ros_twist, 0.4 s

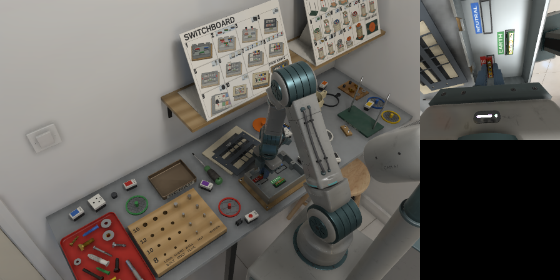R 391 -160 60, 0 -1 -100, -98 18 0, 13. Base. Camera -47 599 1182, 47 -48 -74, -72 -70 0

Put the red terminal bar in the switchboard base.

twist: {linear: {x: 0.001, y: 0.014, z: -0.034}, angular: {x: 0.00, y: 0.00, z: 0.00}}
gripper: {position: 0.000}
cmd_vel: {linear: {x: 0.000, y: 0.000}, angular: {z: 0.000}}
